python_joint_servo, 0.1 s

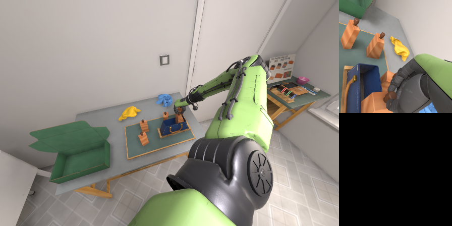R joints -52 99 86 15 78, 406 -514 223, 3 -7 -100, 92 40 0, 8, tips 16 35 124, 25 60 125, 7 54 125, -10 43 56. Torso joints 882. Base. Head -49 49. Camera 102 -59 834, 44 -50 -75, -75 -66 0
arm.servo_j([-0.911, 1.733, 1.494, 0.262, 1.359])
arm.gripper.move(0.008)
arm.move_thumb(0.016, 0.035, 0.124)
arm.move_index(0.025, 0.060, 0.125)
arm.move_middle(0.007, 0.054, 0.125)
arm.move_ring(-0.010, 0.043, 0.056)
torso.move(0.882)
base.move(0.000, 0.000, 0.000)
head.move(-0.850, 0.850)

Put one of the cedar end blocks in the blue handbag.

arm.servo_j([-0.911, 1.735, 1.492, 0.263, 1.360])
arm.gripper.move(0.000)
arm.move_thumb(0.019, 0.048, 0.119)
arm.move_index(0.022, 0.048, 0.121)
arm.move_middle(0.007, 0.053, 0.124)
torso.move(0.853)
